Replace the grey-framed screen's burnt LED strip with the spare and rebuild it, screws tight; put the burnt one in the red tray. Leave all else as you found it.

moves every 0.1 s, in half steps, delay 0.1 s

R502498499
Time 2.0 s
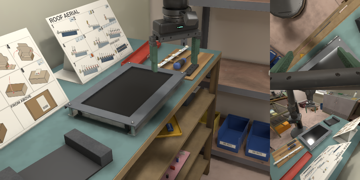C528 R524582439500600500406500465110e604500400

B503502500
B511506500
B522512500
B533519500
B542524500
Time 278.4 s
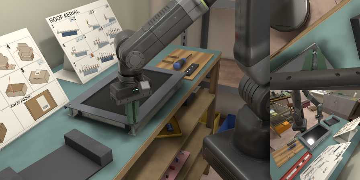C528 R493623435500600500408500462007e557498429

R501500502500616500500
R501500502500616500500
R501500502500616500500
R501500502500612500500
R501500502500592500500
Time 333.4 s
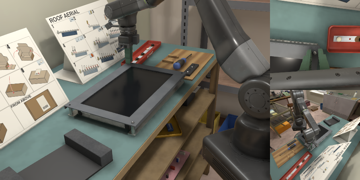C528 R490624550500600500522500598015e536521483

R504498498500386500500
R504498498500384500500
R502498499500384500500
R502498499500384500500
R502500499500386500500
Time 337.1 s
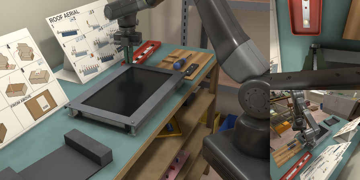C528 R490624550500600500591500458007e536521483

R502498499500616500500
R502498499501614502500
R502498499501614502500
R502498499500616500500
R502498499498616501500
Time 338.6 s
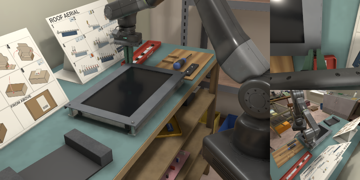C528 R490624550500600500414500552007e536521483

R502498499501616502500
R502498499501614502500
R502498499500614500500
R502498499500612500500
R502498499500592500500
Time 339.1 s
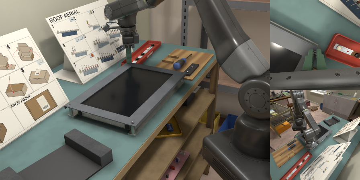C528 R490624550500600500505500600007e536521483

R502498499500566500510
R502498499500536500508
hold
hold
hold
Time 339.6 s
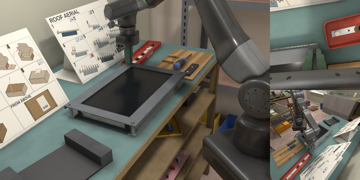C528 R490624550500600500554500584007e536521483

hold
R504500498501492502500
R504498498501452502500
R502498499500408500500
R502498499500388500500
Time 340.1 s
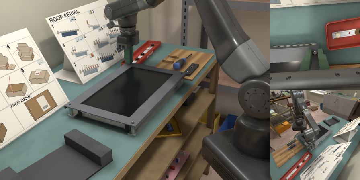C528 R490624550500600500541500591015e536521483

R502500499500386500500
R502498499500386500500
R502498499500384500500
R502498499500384500500
R502498499500386500500
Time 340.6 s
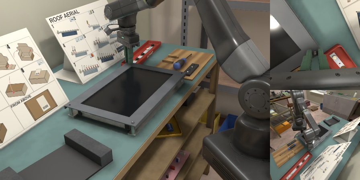C528 R490624550500600500440500580015e536521483

R502498499500386500500
R502498499500384500500
R504498498500384500500
R504498498501384502500
R502498499501386502500
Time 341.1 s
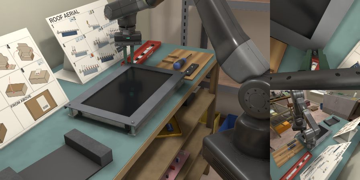C528 R490624550500600500401500484015e536521483

R502498499500386500500
R502498499502384499500
R502498499502384499500
R502498499500386500500
R502500499500386500500
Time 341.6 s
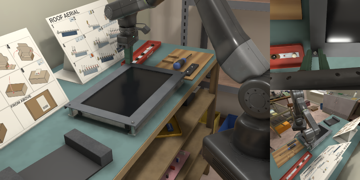C528 R490624550500600500468500405015e536521483

R502498499500384500500
R502498499500384500500
R502498499500386500500
R504498498500386500500
R502498499501384502500
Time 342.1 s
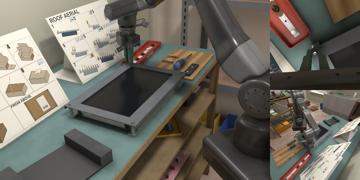C528 R490624550500600500568500427015e536521483

R502498499501384502500
R502498499502384499500
R502498499502388499500
R502498499500410500500
R504498498500434500485
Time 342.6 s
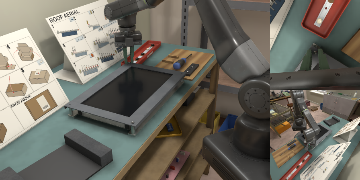C528 R490624550500600500597500525015e536521483

R502498499500464500500
R502498499
hold
hold
hold
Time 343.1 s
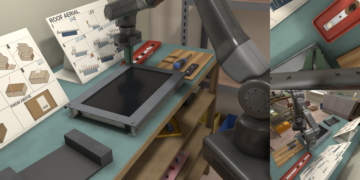C528 R490624550500600500585499553006e536521483

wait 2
R502500499500548500500
R502500499500596500500
R502500499500614500500
R502500499500614500500
R502500499500614500500
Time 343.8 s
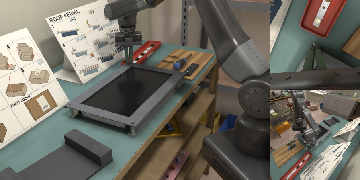C528 R490624550500600500600500499006e536521483

R502500499500616500500
R502498499500616500500
R502498499500614500500
R502498499500614500500
R502498499500616500500
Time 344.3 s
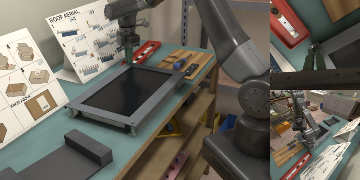C528 R490624550500600500547500412006e536521483

R502498499500616500500
R502498499500616500500
R502498499501616502500
R502498499501614502500
R502498499500614500500
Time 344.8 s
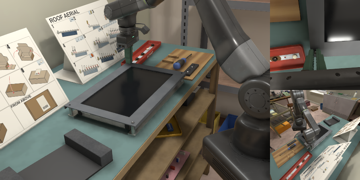C528 R490624550500600500443500418006e536521483

R502498499500616500500
R502498499500616500500
R502498499500616500500
R502498499500614500500
R502498499500614500500
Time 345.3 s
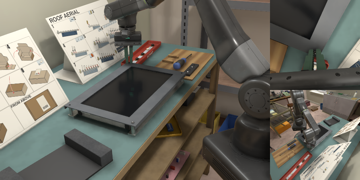C528 R490624550500600500400500500006e536521483

R502498499500616500500
R502498499500616500500
R502498499500616500500
R502498499500614500500
R502498499500614500500
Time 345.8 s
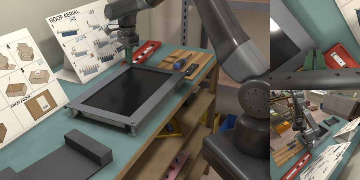C528 R490624550500600500463500593006e536521483

R502498499500612500500
R502498499500592500500
R502498499500566500510
R502498499500536500509
hold
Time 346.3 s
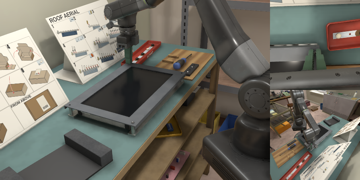C528 R490624550500600500550500587006e536521483

hold
R504498498501490502500
R504498498501452502500
R502498499500410500500
R502500499500388500500
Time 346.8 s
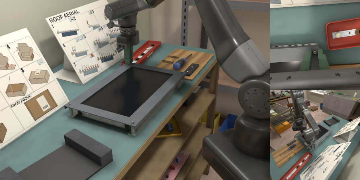C528 R490624550500600500541500591015e536521483

R502500499500384500500
R502498499500386500500
R502498499500386500500
R502498499500384500500
R502498499500384500500
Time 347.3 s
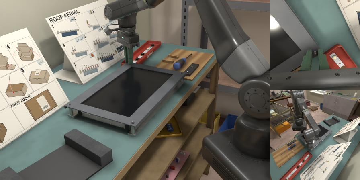C528 R490624550500600500440500580015e536521483

R502498499500384500500
R502498499500386500500
R502498499501386502500
R502498499501384502500
R504498498500384500500
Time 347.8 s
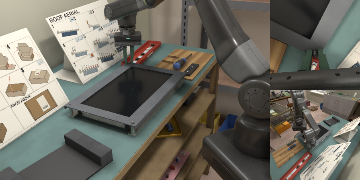C528 R490624550500600500401500485015e536521483

R504498498502384499500
R502498499502384499500
R502498499500386500500
R502498499500386500500
R502498499500386500500
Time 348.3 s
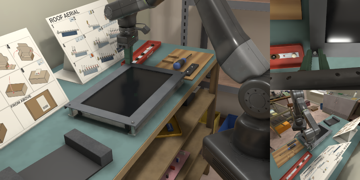C528 R490624550500600500467500405015e536521483

R502498499500384500500
R502500499500384500500
R502498499500384500500
R502498499500386500500
R502498499501386502500
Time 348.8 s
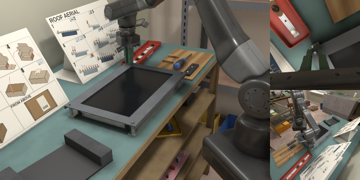C528 R490624550500600500568499427015e536521483

R504498498501384502500
R504498498502384499500
R502498499502388499500
R502498499500410500500
R502498499500434500485
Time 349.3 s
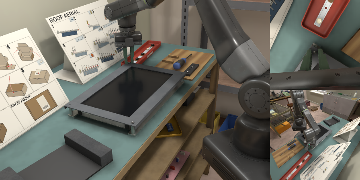C528 R490624550500600500597499525015e536521483

R502498499500464500500
hold
hold
hold
hold
hold
